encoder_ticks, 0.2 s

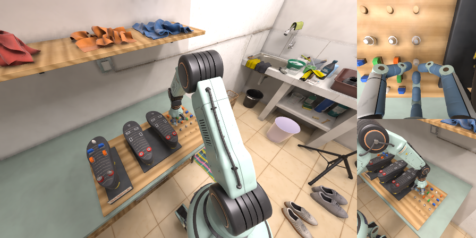R joints 17 38 96 4 39 -80, 491 -157 55, 0 0 -100, 50 87 0, 13, tips 0 -20 142, 10 6 140, -10 6 140. Torso joints 285. Base. Camera 35 163 714, 53 -40 -75, -60 -80 0
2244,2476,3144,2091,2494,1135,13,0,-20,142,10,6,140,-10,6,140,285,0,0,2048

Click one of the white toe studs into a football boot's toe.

2244,2477,3147,2091,2488,1135,42,0,-29,147,25,15,146,-25,15,146,285,0,0,2048
